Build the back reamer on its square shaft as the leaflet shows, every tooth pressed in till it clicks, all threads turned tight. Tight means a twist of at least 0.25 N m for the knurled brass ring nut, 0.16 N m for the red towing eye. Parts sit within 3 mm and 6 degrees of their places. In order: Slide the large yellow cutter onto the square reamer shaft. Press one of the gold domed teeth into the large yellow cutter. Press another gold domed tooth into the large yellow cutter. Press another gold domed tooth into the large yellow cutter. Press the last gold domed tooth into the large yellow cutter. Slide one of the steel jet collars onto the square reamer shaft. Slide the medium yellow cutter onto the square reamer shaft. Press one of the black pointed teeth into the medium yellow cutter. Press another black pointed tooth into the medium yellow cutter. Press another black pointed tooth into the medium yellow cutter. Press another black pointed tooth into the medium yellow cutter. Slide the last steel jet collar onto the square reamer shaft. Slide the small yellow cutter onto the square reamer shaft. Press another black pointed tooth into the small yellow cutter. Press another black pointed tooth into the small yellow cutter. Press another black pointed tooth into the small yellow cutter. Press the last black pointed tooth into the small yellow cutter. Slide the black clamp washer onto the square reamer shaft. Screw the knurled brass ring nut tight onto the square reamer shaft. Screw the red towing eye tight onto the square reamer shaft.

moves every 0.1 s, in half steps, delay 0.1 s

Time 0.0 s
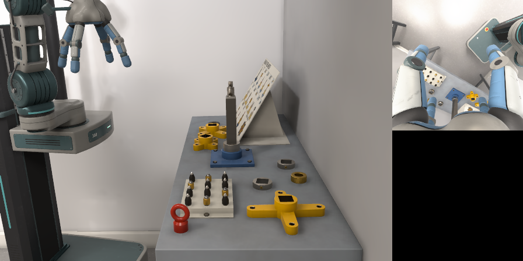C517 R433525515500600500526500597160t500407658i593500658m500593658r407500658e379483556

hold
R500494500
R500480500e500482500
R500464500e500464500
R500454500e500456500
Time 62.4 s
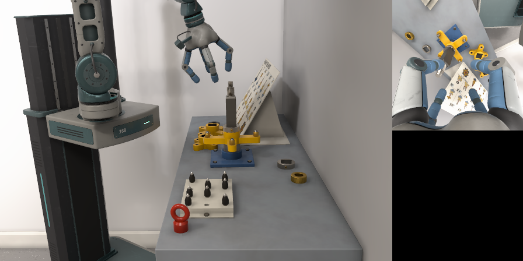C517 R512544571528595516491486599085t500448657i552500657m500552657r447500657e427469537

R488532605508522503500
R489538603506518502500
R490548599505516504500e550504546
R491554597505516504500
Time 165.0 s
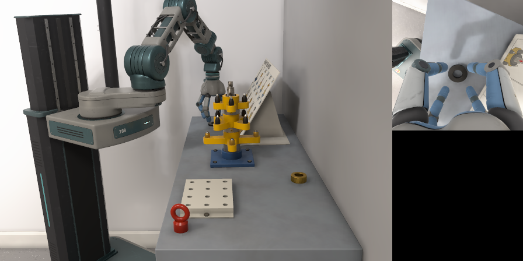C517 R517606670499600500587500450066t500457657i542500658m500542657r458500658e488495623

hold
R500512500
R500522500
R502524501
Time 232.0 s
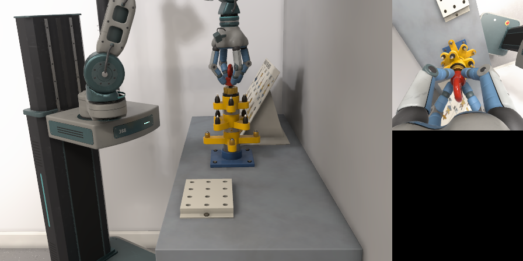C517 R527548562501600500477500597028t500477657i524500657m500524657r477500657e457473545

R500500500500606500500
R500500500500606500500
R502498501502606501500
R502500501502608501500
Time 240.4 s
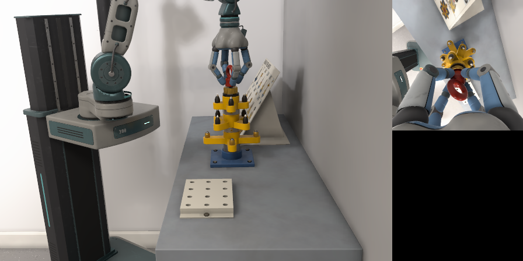C517 R527549562500600500514500401027t500477657i524500657m500524657r477500657e458472545

R498500499500606500500i479502489r523501488
R498500499500606500500i479502489r523502488
R498500499500608500500i479502489r523502488
R498500499500602500500t500513494i485501493m500483492r517501492
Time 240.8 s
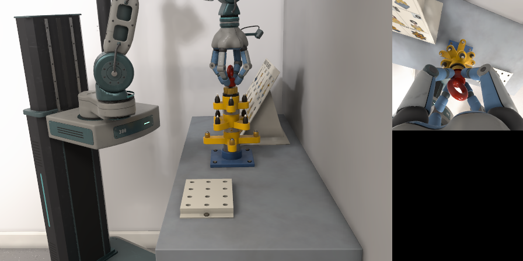C517 R527549562500600500440500420027t500477657i524500657m500524657r477500657e457472546

R498500499500576500500t500504498i495500498m500495498r505500498e501504496
R498500499500546500500t500499500i501500500m500501500r499500500
R498500499500522500500t500497500i503500500m500503500r497500500
R500500500t500495500i505500500m500505500r495500500
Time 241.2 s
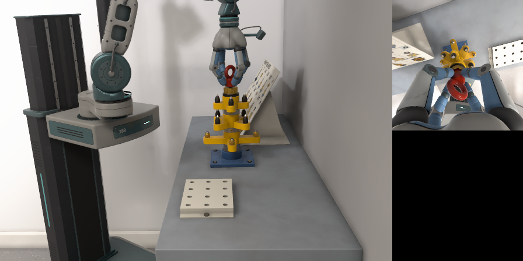C517 R527549562500600500409500458031t500475658i525500657m500525657r475500658e457472545

Rt500492500i509500500m500509500r492500500
Rt500493500i506500500m500506500r494500500
Rt500496500
Rt500499500
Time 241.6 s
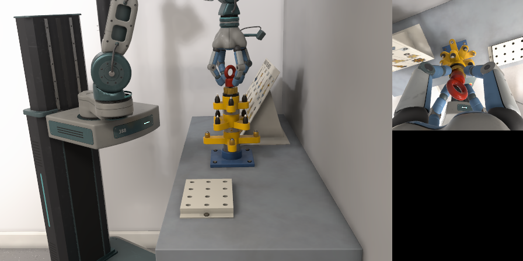C517 R526549562500600500409500459046t500467658i532500657m500532657r468500658e457472545

R500500500500472500500
R500500500500428500500
R500500500500400500500
R500500500500392500500
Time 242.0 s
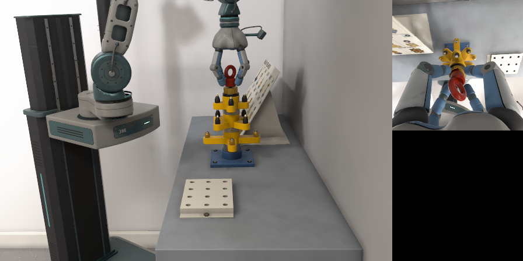C517 R527549562500600500428500431047t500467658i533500657m500533657r468500658e457472545

R500500500500392500500
R500500500500392500500
R500500500500392500500
R500500500500392500500
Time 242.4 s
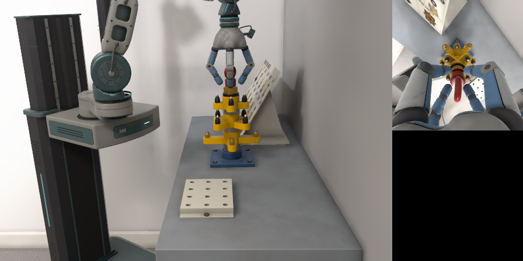C517 R527549562500600500500500400047t500467658i533500657m500533657r467500658e457472545

R500500500500392500500
R500498500500390500500
R500498500500390500500
R500500500500392500500
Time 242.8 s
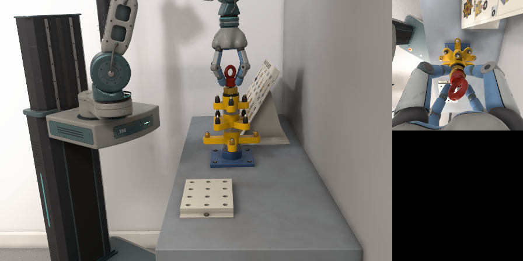C517 R527549562500600500573500431047t500467658i533500657m500533657r467500658e457472545

R500500500500392500500
R500500500500392500500
R500500500500392500500
R500500500499392502500
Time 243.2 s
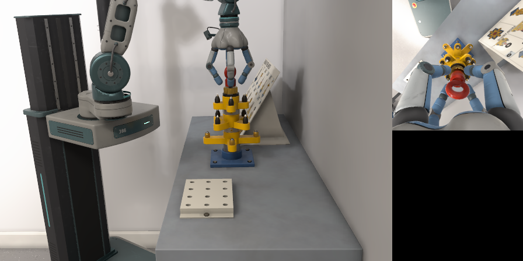C517 R527549562500600500600500505047t500467658i533500657m500533657r467500658e457472545

R500500500499392502500
R500500500500392500500e500506497
R500500500500392500500
R498500499500390500500
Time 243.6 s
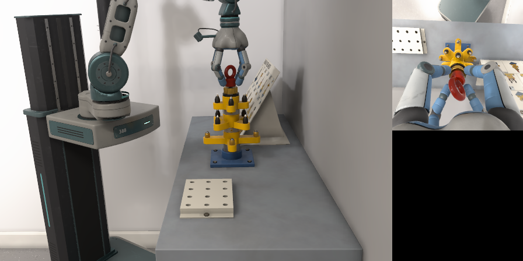C517 R527549562500600500566500575047t500467658i533500657m500533657r467500658e458473545

R500500503500390500500
R500500500500392500500
R498500499500392500500
R500500500500392500500
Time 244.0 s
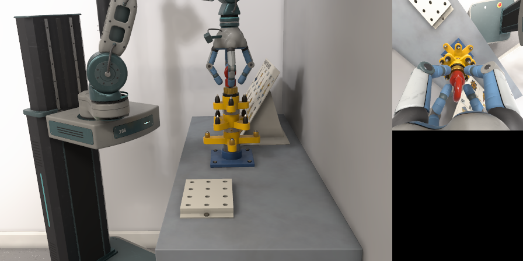C517 R526549562499600500490500600047t500467658i533500657m500533657r467500658e458473545

R500500500500392500500
R500498500500392500500t500502500m500499500r501500500
R500498500501406498500t500505500i496500500m500495500r505500500
R500500500501426498500t500505500
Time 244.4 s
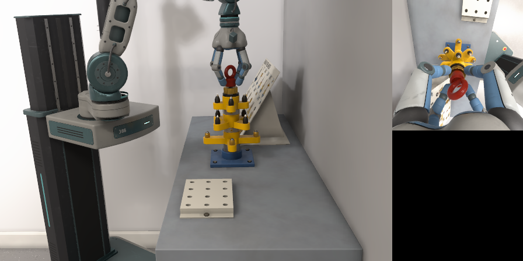C517 R526549562500600500422500563045t500468658i533500657m500532657r468500657e458473545

R498500499500454500500t500505500m500495500r505500500
R500500500500480500500t500505500i496500500m500495500r505500500
R502500501500496500500t500505500i496500500m500495500r505500500
R500500500t500506500i496500501m500495500r505500500
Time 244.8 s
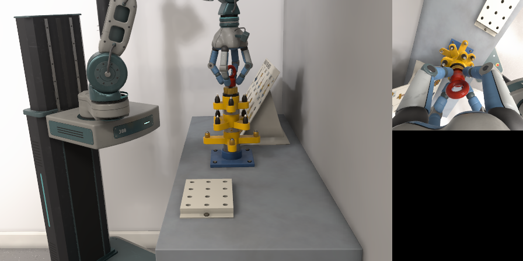C517 R527549562500600500408500538033t500474658i528500657m500526657r474500658e457473545

Rt500500499i496500501m500499500r501500500
Ri495500500
R498502499500510500500t500507497i493500497m500492497r509500497
R500502500500550500500t500514495i486500493m500483493r517500492
